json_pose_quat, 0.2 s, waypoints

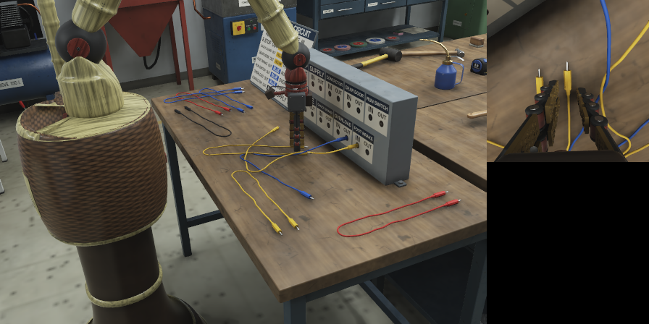R 601 -125 44, 0 0 -100, -47 -88 0, 26. Base. Camera -33 -1325 716, 31 82 -47, 92 -38 -7
{"arm": {"position": [0.601, -0.125, 0.044], "rotation": [0.000, 0.971, -0.240, -0.001], "gripper": 0.026}, "base": [0.000, 0.000, 0.000]}

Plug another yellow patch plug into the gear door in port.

{"arm": {"position": [0.605, -0.127, 0.024], "rotation": [-0.001, 0.968, -0.250, 0.000]}}
